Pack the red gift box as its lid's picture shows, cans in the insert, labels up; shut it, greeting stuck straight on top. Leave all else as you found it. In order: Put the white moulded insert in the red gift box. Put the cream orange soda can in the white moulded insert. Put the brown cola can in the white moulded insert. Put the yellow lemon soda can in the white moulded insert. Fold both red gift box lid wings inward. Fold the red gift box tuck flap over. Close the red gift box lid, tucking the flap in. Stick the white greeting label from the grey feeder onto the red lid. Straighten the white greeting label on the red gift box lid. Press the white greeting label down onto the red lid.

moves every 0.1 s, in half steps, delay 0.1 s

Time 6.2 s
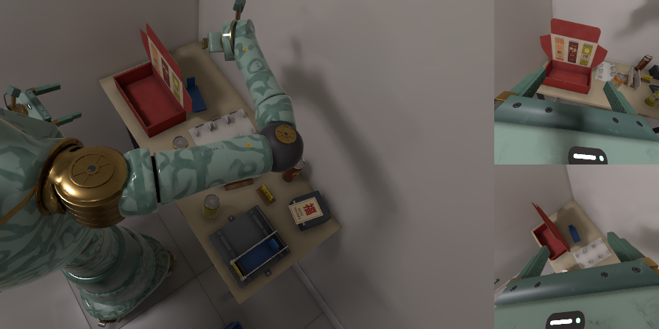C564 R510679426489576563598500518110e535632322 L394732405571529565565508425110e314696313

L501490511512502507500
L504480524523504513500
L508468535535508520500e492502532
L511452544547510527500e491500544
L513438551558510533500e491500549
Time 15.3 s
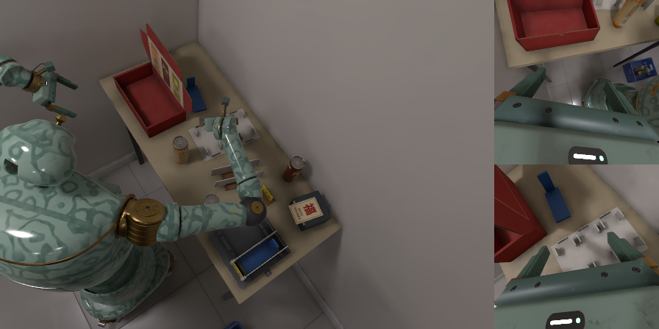C564 R510779426488577563598500518110e539742324 L385762423563577511517500401110e287738386

R518522525498486499460 L500500500
R532536541497478498460
R540546552494472498471
R544550558494470498500
R543546555495470496500
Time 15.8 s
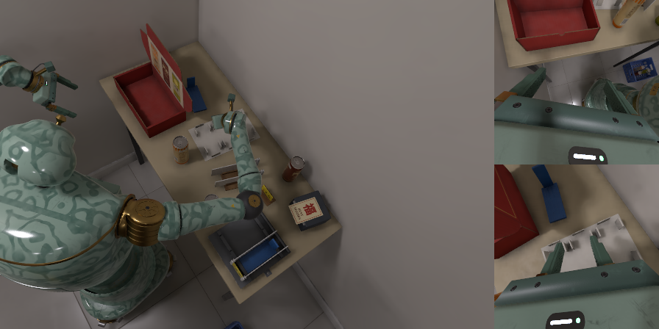C564 R516786434480579558595500533045e537744331 L385762423563577511517500401110e287738386

R532536541497476498500
R522524527498484499500
R512510514
R505502504
hold
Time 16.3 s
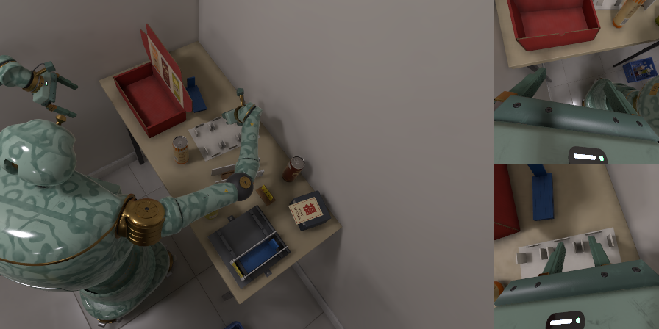C564 R524794445470580551587500550045e530747345 L385762423563577511517500401110e287738386

hold
R502516501498500499500
R503532502
R502542501
R500544497
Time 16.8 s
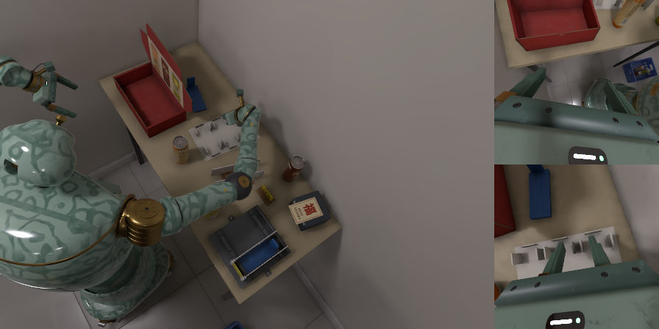C564 R524799445471581551587500550045e528749346 L385762423563577511517500401110e287738386

R498542496
R497536498
R498520499
hold
hold
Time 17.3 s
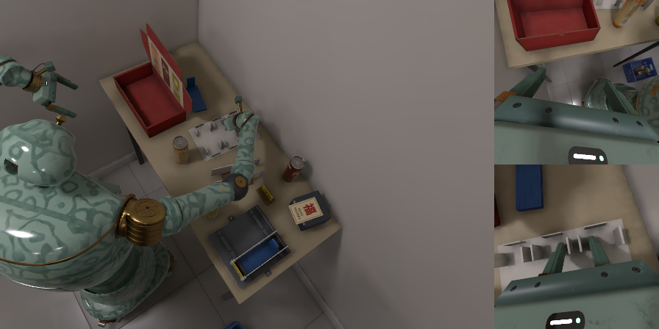C564 R524808445471581551587500550045e527752347 L385762423563577511517500401110e287738386

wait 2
R500500500500500500495
hold
R498498499500500500495
R498498499500500500495
hold
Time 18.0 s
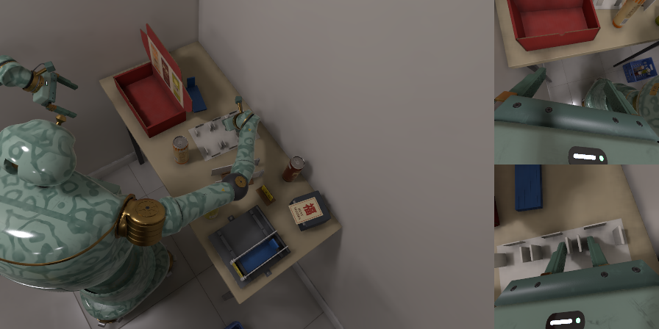C564 R524808445471581551587500550040e527752347 L385762423563577511517500401110e287738386

R500500500500500500495
hold
R498498499500500500495
hold
R501498498500500500495
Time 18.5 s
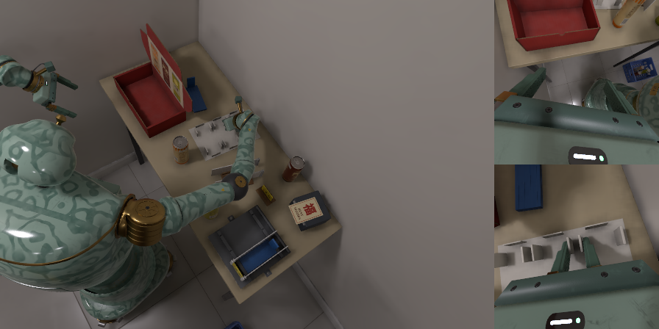C564 R524808445471581551587500550025e527752347 L385762423563577511517500401110e287738386

R501500498
R500500500500500500495
hold
R500500500500500500495
R500500500500500500504
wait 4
R502482494
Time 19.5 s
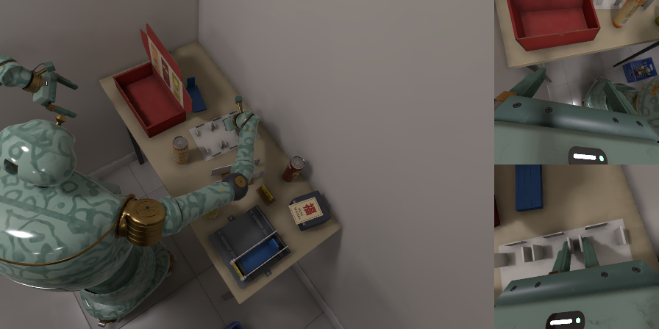C564 R524808445471581551587500550022e527752347 L385762423563577511517500401110e287738386

R506460489
R512434484
R515414478500498500500
R516402474
R514398473
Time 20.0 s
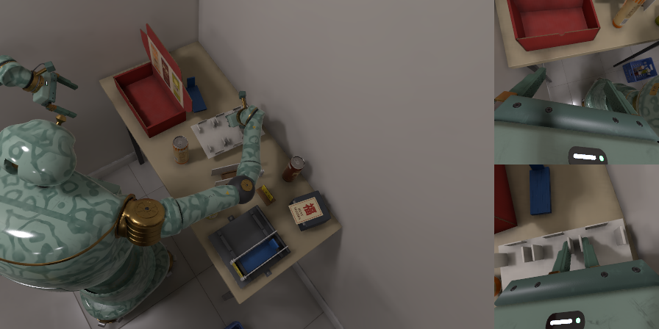C564 R527789440471581551587499550022e533744341 L385762423563577511517500401110e287738386

R506398467500504500500
R496400461500510500500
R483404453500516500500
R470414448499520502500
R458422444499526502500
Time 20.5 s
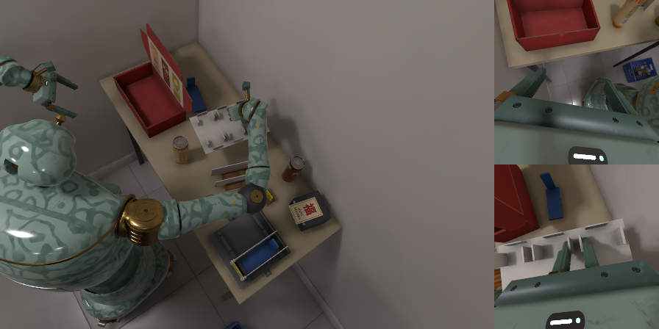C564 R525764429477581554592499540022e539734329 L385762423563577511517500401110e287738386

R448432440499532502500
R434442445499534502500
R422450453500534500500
R415458463500534500500
R407464469499534502500
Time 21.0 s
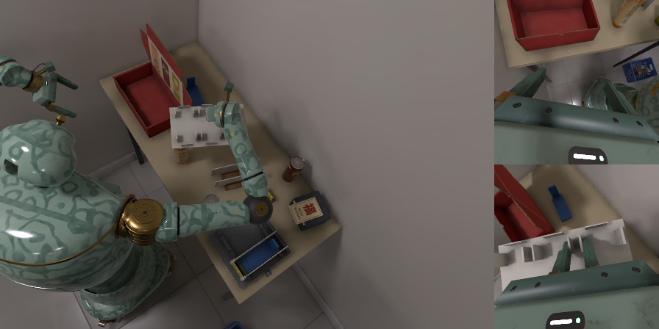C564 R506749415495581559600499509022e541728323 L385762423563577511517500401110e287738386

R403474481499534502500
R397484495500532500500
R393488502500530500500
R394490505499528502500
R398498513497530500500e431438606
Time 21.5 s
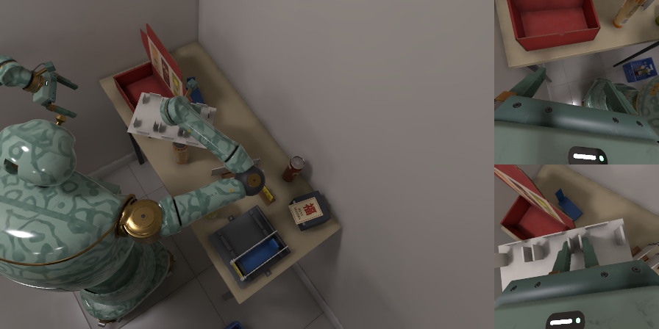C564 R482744413511581558598500482022e535723342 L385762423563577511517500401110e287738386

R402508524498534499500e420420597
R409514535500536500500e406426589
R419520540502536501500e399444578
R436534554502536501500e405460565
R455544569502534501500e408472555
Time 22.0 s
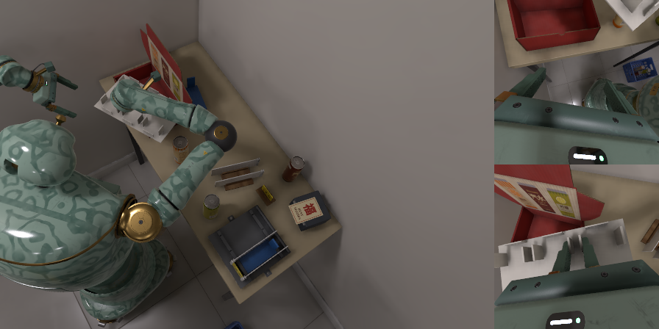C564 R456750424532581550585499447022e506704371 L385762423563577511517500401110e287739386

R466550575500534503500e409486547
R467554576500536503500e403510548
R471560574502532501500e407528543
R480566573502528501500e413536535
R491574562500522503500e432550528
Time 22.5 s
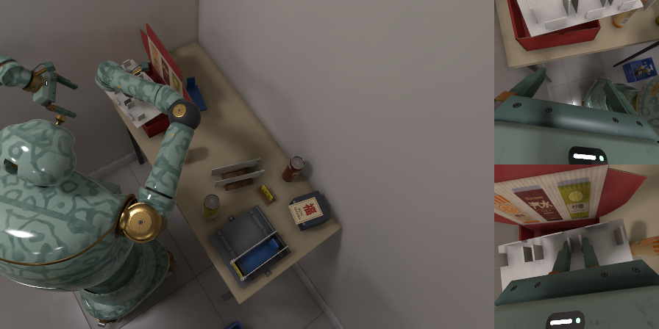C564 R448765444546581537564499423022e480706382 L385762423563577511517500401110e287738386

R501576544500514503500e462562518
R508562525
R511548512
R506526505
hold
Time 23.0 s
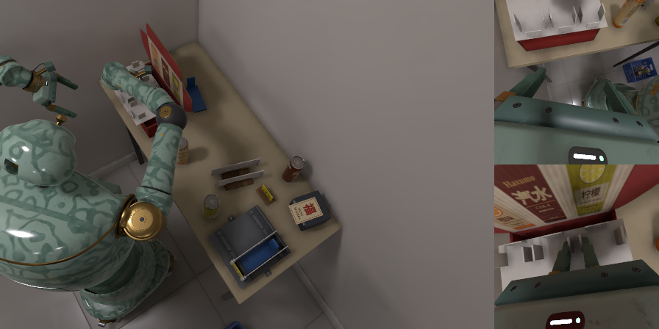C564 R450779451548581534559499419022e475717385 L385762423563577511517500401110e287739386

hold
hold
R509504505506502502500
R517506514512502504500e517502498
R522508520513502506500e518498497
R522508520513500506500e518498497
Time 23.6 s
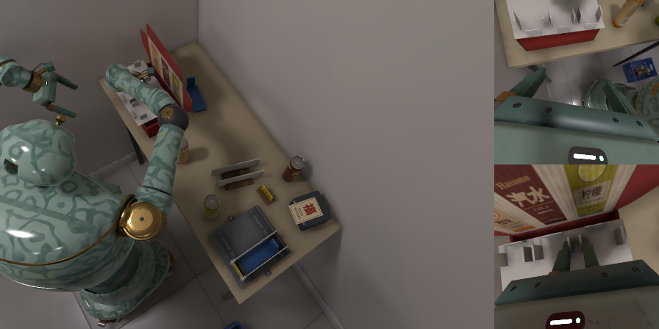C564 R452781453546580538558505419022e477718385 L385762423563577511517500401110e287738386

R520508516512500504500e518502497
R517506514511500506500
R509504507
R503500502
hold
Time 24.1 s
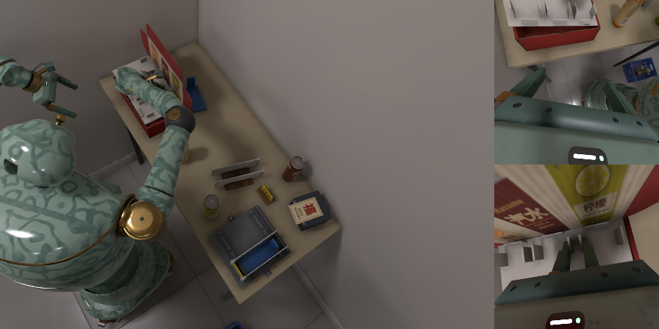C564 R456783457543578544558514419022e481719384 L385762423563577511517500401110e287738386

R500498500
hold
hold
R501512498503500500500
R504524498
R505530497
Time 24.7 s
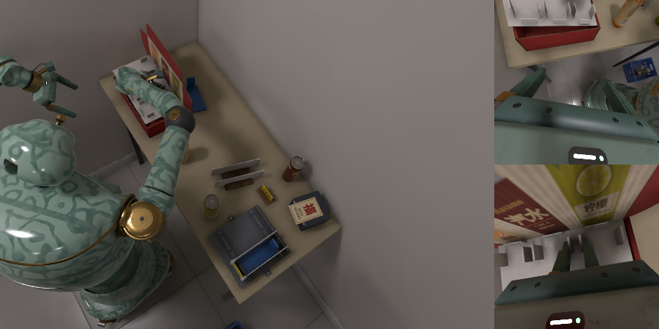C564 R456785457544578545557515419022e481721384 L385762423563577511517500401110e287738386

R504530495e495508503
R503534492e495508503
R503534492e495510503
R502538497498500499500e493522502
R500540500496500499500
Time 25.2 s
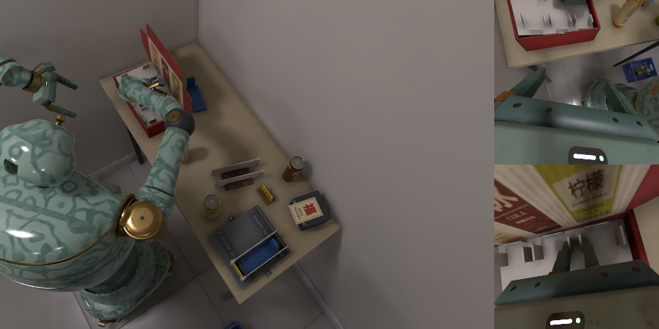C564 R457794456544578545557514419022e480724384 L385762423563577511517500401110e287738386

R497538500490500497500
R498530503487500494500
R497528500487500494500
R499526502488500496500
R500524500491500498500
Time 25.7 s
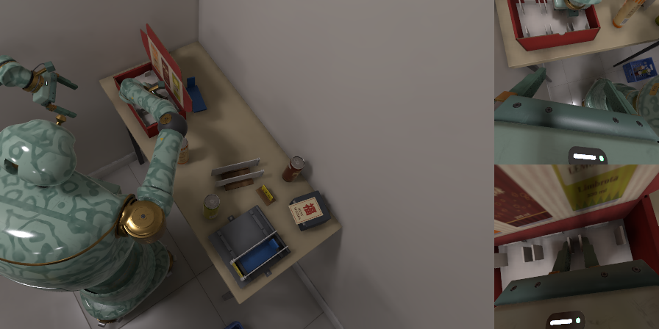C564 R457804457547580537558503418022e472732385 L385762423563577511517500401110e287739386

R500520500
R498512499
hold
hold
hold
hold
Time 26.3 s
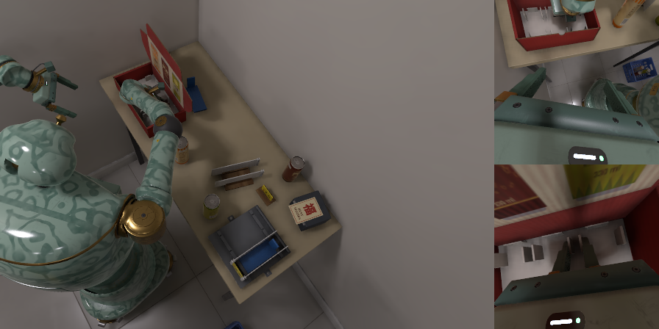C564 R457807457548581534558501418022e471734385 L385762423563577511517500401110e287739386

R501498498500500500540 L507496495494502498500
R501496498500500500540 L512494492489504494500
R498482499500500500529 L518492487482506491500
R495466496 L524490483476508488500
R494444495 L529486480473508486500
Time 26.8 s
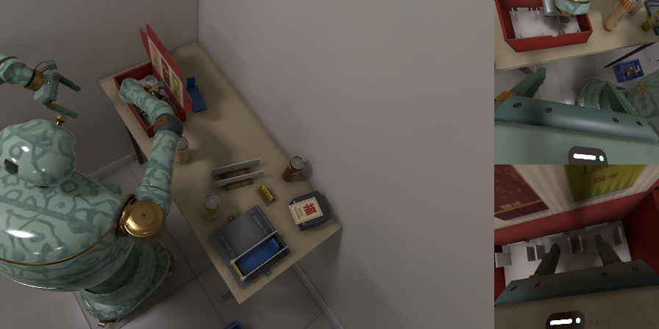C564 R457805457548581534558501418066e471733385 L388761421567574501513489402110e289740387

R493430492 L530486478471508485500
R494422482 L529486480471508485500
R494424469498504499500 L529484480471510485500
R501434447500508497500 L531482481471510485500
R504448424501510498500 L531484481470510483500
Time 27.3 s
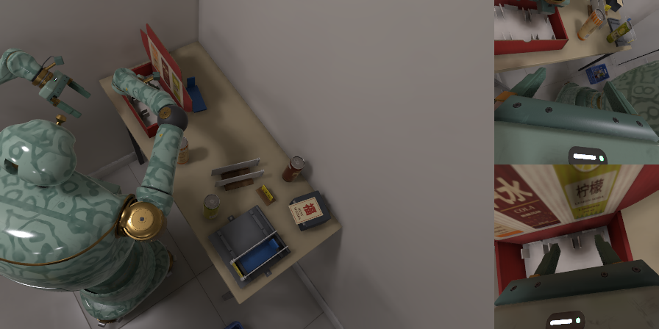C564 R455784449549580533556500417066e477715384 L397757416576559473500459409110e296746393

R510456411501512498500 L529484480468508485500
R512458405498512499500 L529484480470508486500
R512462405498512499500 L528484481473508486500
R514466406498512499500 L524486483476508486500
R518472404498510499500 L517488488482506491500
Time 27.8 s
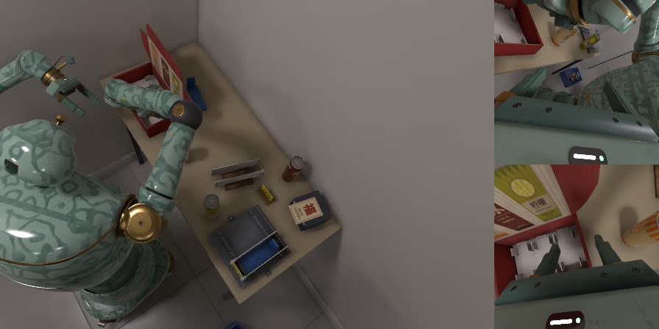C564 R458773425553580529548501412066e488702379 L404753411580538454486437424110e303753396

R520478401498510499500 L512492492488504493500
R526484400500510497500 L507496495
R526490403 L501498498498500499500
R525492410498506499500
R525494420
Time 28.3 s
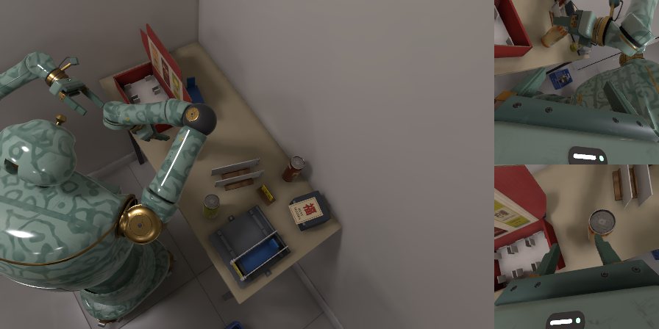C564 R465769399555579527542501409066e498695372 L406752410580533450482433428110e305755397

R520496439500506500500
R512498459
R505500478
hold
hold
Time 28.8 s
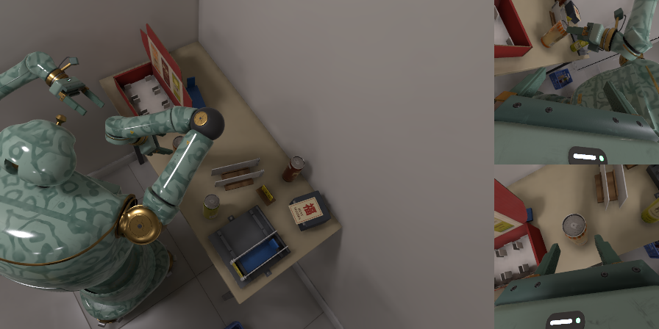C564 R468768390556579525540501408066e501694369 L406752410580533450482433428110e305755397

hold
R510514503498500499534
R524530509
R534542515499500502500
R540550517
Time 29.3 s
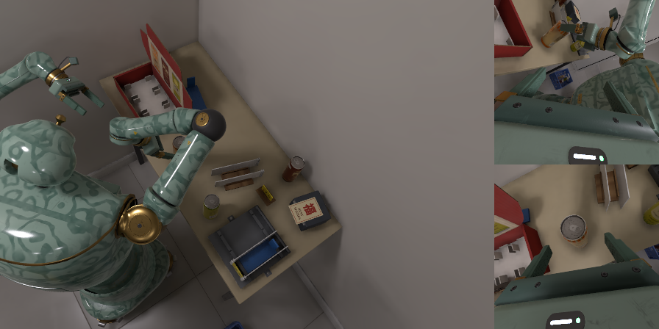C564 R472774392556579524540500408100e505698369 L406752410580533450482433428110e305755397

R543554516
R540552517
R534542515
R525532510
R513516506
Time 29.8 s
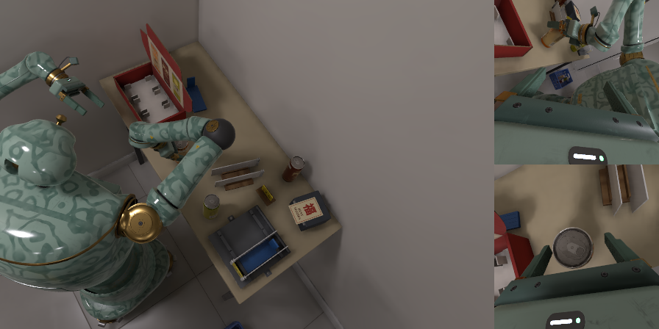C564 R482787396556580524540500408100e511706368 L406752410580533450482433428110e305755397

R503504500
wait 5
R498498499
hold
R500498500498500499500
hold
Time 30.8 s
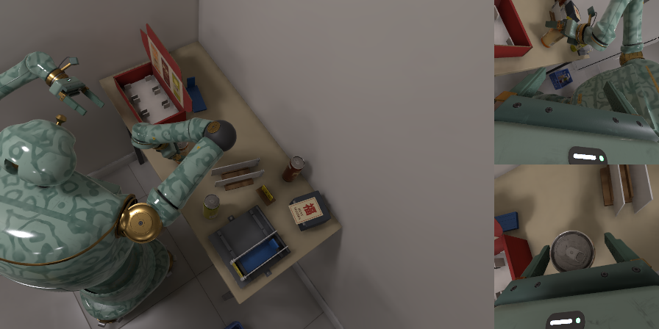C564 R482788396556580524540500408100e511706368 L406752410580533450482433428110e305755397

hold
R500498497500500500460
R500498497500500500460
R500500500500500500460
R500500500500500500460
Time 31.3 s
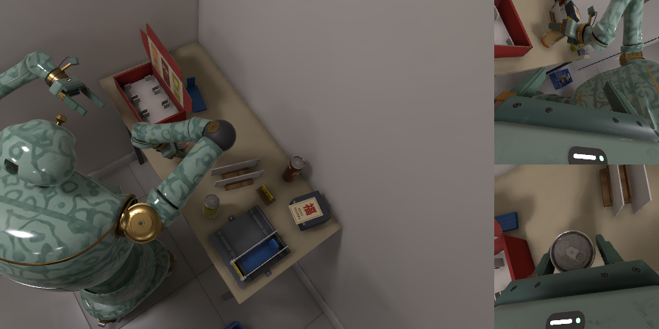C564 R482787396556579524540499408057e511706368 L406752410580533450482433428110e305755397

R498500499500500500490
R500500497502500501490
R501500498502500501490
hold
hold
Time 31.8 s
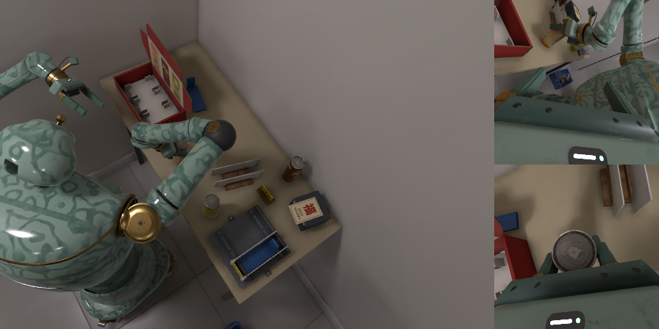C564 R482787396556580524540500408057e511706368 L406752410580533450482433428110e305755397

hold
hold
R500480500
R497460500502498501500
R488450508504492508500
R478448518505484517500
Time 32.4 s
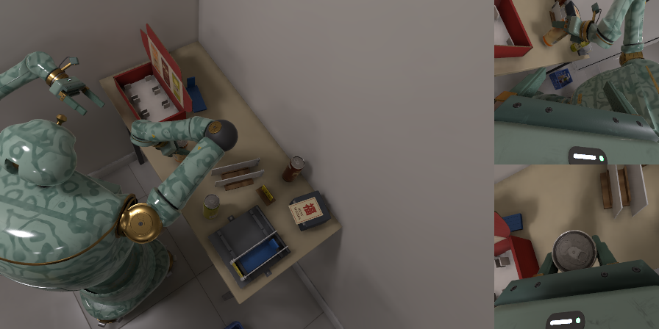C564 R481781397553581526543502410057e513702365 L406752410580533450482433428110e305755397

R472452526507478521500
R469460529508476525500
R466464529510476526500
R465464528510474526500
R465462528510474526500
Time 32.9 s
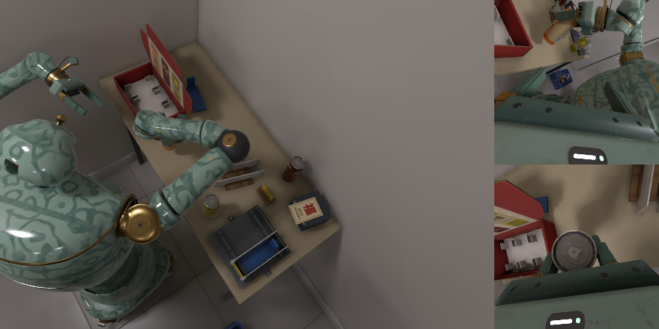C564 R472770405526587541559519422057e522702356 L406752410580533450482433428110e305755397

R465462528510474526500
R462464526510476526500
R458468523509476527500e519518479
R453472517509474527500e517518482
R448476510510474526500
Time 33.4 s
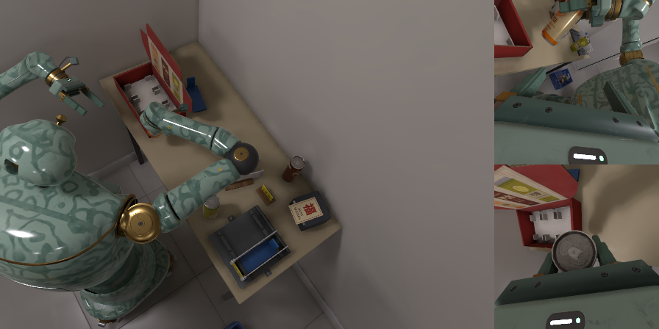C564 R461762411494586551568541439057e528707350 L406752410580533450482433428110e305755397

R442482502510474526500
R436488497509474527500
R434490496509474527500
R434488496510474526500
R435488494510474526500e502528504
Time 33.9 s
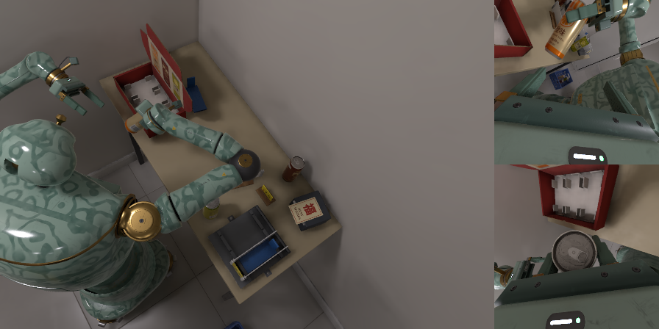C564 R445758411461576552568562460057e530716350 L406752410580533450482433428110e305754397

R434488493509474527500e501528506
R434488493507474526500
R437488493507474526500
R439488493509476527500
R445488492508478525500
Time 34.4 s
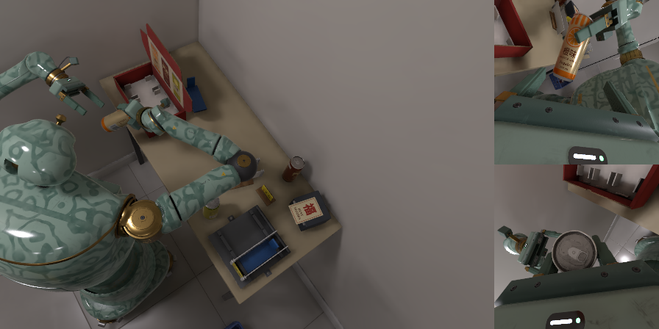C564 R428755410433559545558579481057e529724353 L406752410580533450482433428110e305754397

R457490494506484518500
R471492495503488512500
R485496496502494507500
hold
hold
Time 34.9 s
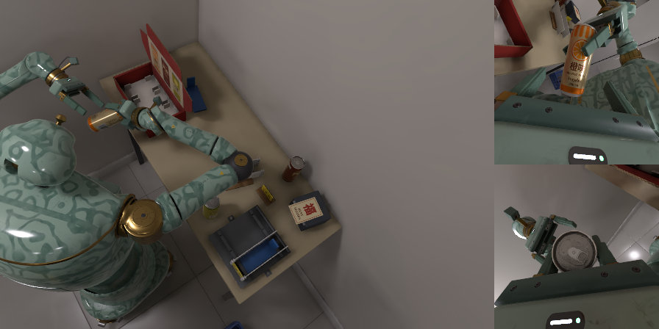C564 R421754409424551540551585489057e527728355 L406752410580533450482433428110e305754397

R500498497499500502500
hold
hold
L516504490500502500480
L533510481
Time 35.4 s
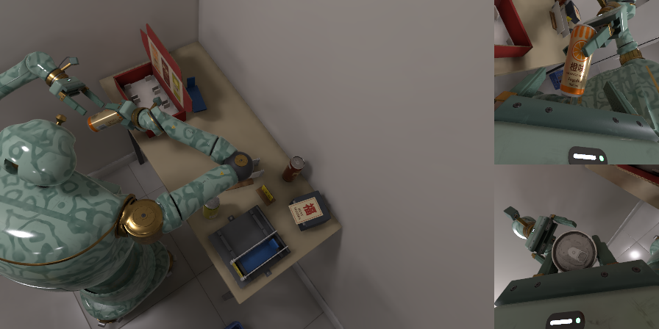C564 R421754409424551540551585488057e527728355 L407752410580533450482433428104e306755397

L547512473502502501500
L552514470502502501500
L547514473
L537510479500502500500
L520504488
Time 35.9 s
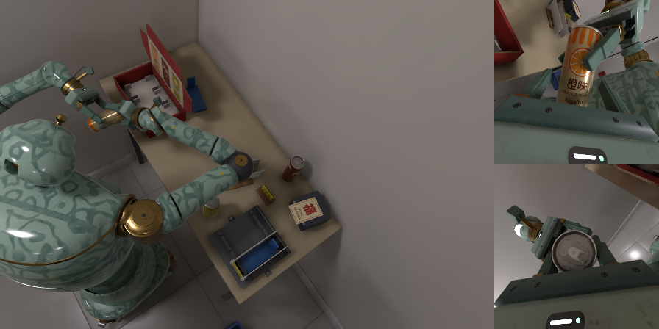C564 R421754409424551540551585488057e527728355 L419756403579534448481434428090e314759400

hold
L498500499
hold
L500500500500500500460
L501498498500500500460
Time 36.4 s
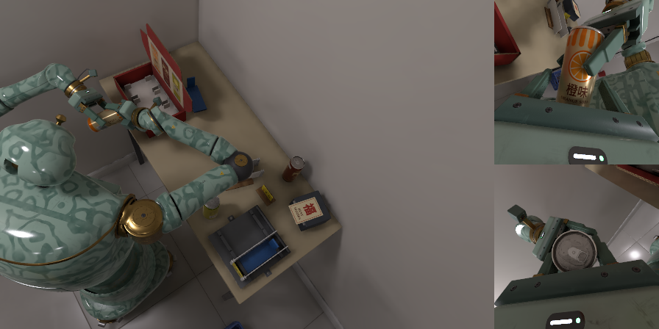C564 R421754409424551540551585488057e527728355 L420756403579534448481433428069e315759400

L500498497500500500460
L498498499501500498490
L500498500501500498490
L500498500500500500490
hold
